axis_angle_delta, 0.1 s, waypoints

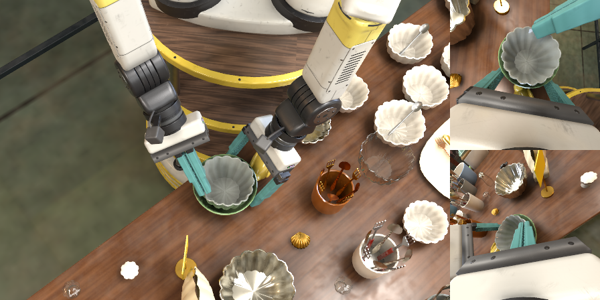R 526 -51 82, 51 46 -72, 39 -88 -29, 2. L 479 27 30, 27 -39 -88, -82 -57 0, 100. Camera 901 -15 1103, -41 0 -91, -9 99 4

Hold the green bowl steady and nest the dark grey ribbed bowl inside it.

right position: 0.0 0.0 -0.5; rotation: -0.25 0.96 0.09 0.1; gripper: 0.0
left position: 0.0 0.1 0.0; rotation: -0.91 -0.35 -0.22 0.5; gripper: 10.1
